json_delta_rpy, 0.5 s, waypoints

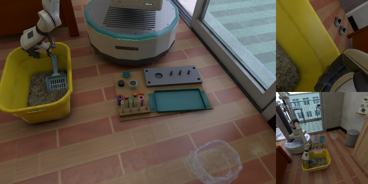R 419 -491 164, -34 -13 -93, 37 -93 -1, 40, tips 27 17 177, 30 77 178, 6 79 178, -15 57 154, -32 65 142. Base. Camera 1213 119 895, -62 -2 -78, -9 100 4

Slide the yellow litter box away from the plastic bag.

{"arm": {"position": {"x": -1.0, "y": -0.8, "z": -2.5}, "rotation": {"roll": 0.0, "pitch": -0.5, "yaw": 0.0}, "thumb": {"thumb_x": 0.1, "thumb_y": 0.6, "thumb_z": -0.3}, "index": {"index_x": 0.1, "index_y": 0.1, "index_z": -0.1}, "middle": {"middle_x": 0.0, "middle_y": -0.1, "middle_z": 0.0}, "ring": {"ring_x": 0.1, "ring_y": -0.3, "ring_z": 0.1}, "little": {"little_x": 2.5, "little_y": -2.6, "little_z": 1.4}}, "base": {"forward": 0.0, "left": -0.1, "turn_left": 0.0}}
